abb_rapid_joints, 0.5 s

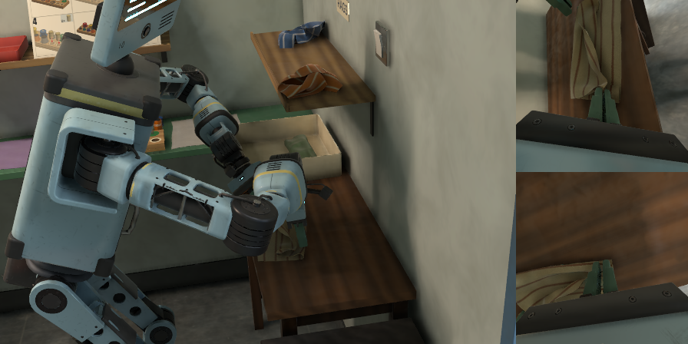R joints 93 31 -87 103 -117 85 81, 487 -116 47, 14 -2 -99, -15 -99 0, 6. L joints 86 52 -102 124 -157 37 -22, 428 101 28, 44 -55 -70, -67 31 -67, 2. Torso joints 433. Base. Camera 252 -1578 994, 8 89 -45, 99 -13 -8
T_ROB_R: MoveAbsJ [92.6,30.6,-86.7,103.0,-117.4,85.4,81.4], vmax, fine, tool0;
T_ROB_R: g_MoveTo 5.7;
T_ROB_L: MoveAbsJ [86.4,52.0,-101.5,124.2,-157.3,36.7,-22.4], vmax, fine, tool0;
T_ROB_L: g_MoveTo 2.5;
Set_torso [432.6];
Set_base [0.0,0.0,0.0];

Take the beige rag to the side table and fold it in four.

T_ROB_R: MoveAbsJ [91.5,30.7,-86.4,104.9,-115.2,87.4,91.4], vmax, fine, tool0;
T_ROB_R: g_MoveTo 44.3;
T_ROB_L: g_MoveTo 3.9;
Set_base [0.0,-0.1,0.0];
